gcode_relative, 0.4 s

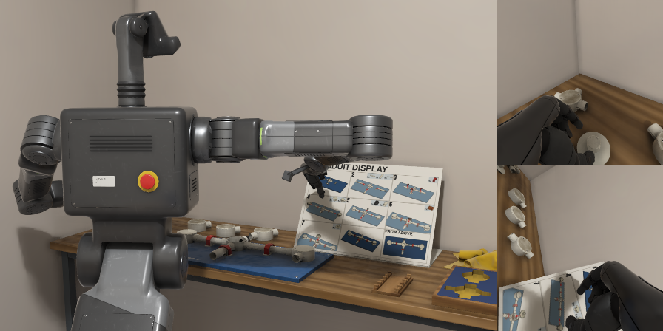R 411 -439 204, 50 -27 -82, 83 43 36, 22, tips 15 21 124, 16 72 125, 7 44 74, -10 40 66, -21 39 59. L 644 144 56, 38 -42 -82, -82 -57 -8, 22, tips 15 -21 125, 15 -73 125, 6 -43 74, -10 -40 66, -22 -39 60. Base. Camera -1348 -410 540, 98 10 -15, 10 -100 -1

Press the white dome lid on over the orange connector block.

T1 G91 G1 X0.1 Y-0.4 Z-0.3 A0.0 B0.0 C0.0 S22.2
T2 G91 G1 X11.6 Y-12.7 Z-24.4 A0.0 B0.0 C0.0 S22.3
